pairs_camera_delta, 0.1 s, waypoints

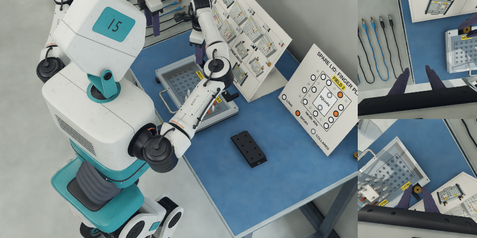R 85 -242 1782, 4 57 82, 31 -78 54, 33. L -103 -364 1821, 4 58 82, 46 71 -53, 56. Base. Camera 1402, -4 -58 -82

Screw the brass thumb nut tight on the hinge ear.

R: position x=+0 y=-1 z=+0 rotation rx=-1.5 ry=-22.9 rz=-32.3 | L: position x=+0 y=+0 z=+0 rotation rx=-0.1 ry=-0.2 rz=+0.1 | base forward=+0 left=+0 turn_left=+0.0
